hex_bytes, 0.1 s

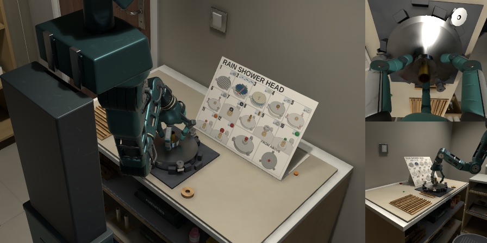R -7 1081 1298, 0 100 -1, -94 -1 -33, 66, tips 0 -40 152, 37 21 152, -37 21 152. Base. Camera 1171, 2 61 79, 100 -3 0

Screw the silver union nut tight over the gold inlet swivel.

7FD7FA7FB7FF7F758E8CD8007EC804800800800800800800800800800
